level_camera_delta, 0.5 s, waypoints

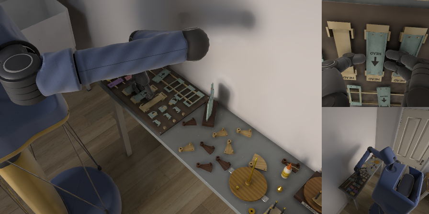R -162 1215 1165, 2 100 0, -65 1 76, 46, tips 0 -35 159, 15 33 160, -15 33 160. Base. Camera 2033, -4 75 66, 100 5 0

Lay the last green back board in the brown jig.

R512479518500501500501t500500500i500500500m500500500 B500499500
